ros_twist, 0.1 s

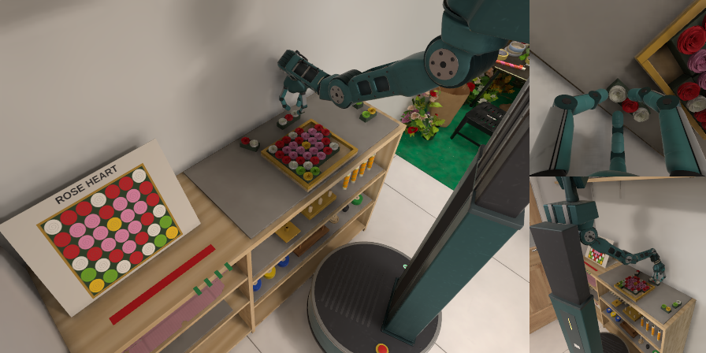R 533 -304 827, 0 0 -100, 8 100 0, 36, tips 0 -26 153, 23 13 153, -23 13 152. Base. Camera 129 765 1731, 29 -58 -76, -89 -45 0

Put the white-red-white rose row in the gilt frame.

twist: {linear: {x: -0.001, y: 0.000, z: -0.056}, angular: {x: 0.00, y: 0.00, z: 0.00}}
gripper: {position: 0.035}
thumb: {thumb_x: 0.000, thumb_y: 0.000, thumb_z: 0.000}
index: {index_x: 0.000, index_y: 0.000, index_z: 0.000}
middle: {middle_x: 0.000, middle_y: 0.000, middle_z: 0.000}
cmd_vel: {linear: {x: 0.000, y: 0.000}, angular: {z: 0.00}}
